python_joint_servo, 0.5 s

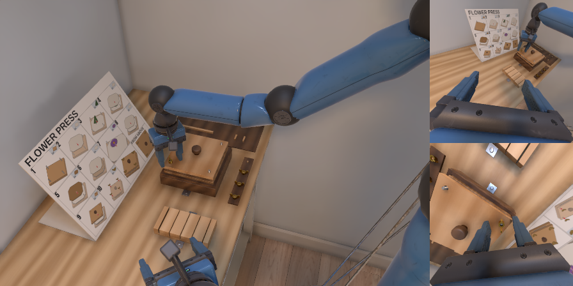R joints -3 39 49 0 -89 46, 654 -189 896, -1 0 -100, 69 72 0, 48. L joints 26 -7 127 55 -91 125, 472 206 1072, 61 -61 -50, -71 -71 0, 94. Torso joints 759. Base. Camera 265 556 1757, 23 -68 -69, -95 -31 0
right.servo_j([-0.047, 0.688, 0.857, -0.001, -1.549, 0.811])
right.gripper.move(0.048)
left.servo_j([0.461, -0.124, 2.219, 0.963, -1.586, 2.181])
left.gripper.move(0.094)
torso.move(0.759)
base.move(0.000, 0.000, 0.000)

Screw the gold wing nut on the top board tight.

right.servo_j([-0.044, 0.677, 0.877, 0.003, -1.551, 0.876])
right.gripper.move(0.014)
left.servo_j([0.462, -0.124, 2.219, 0.964, -1.587, 2.181])
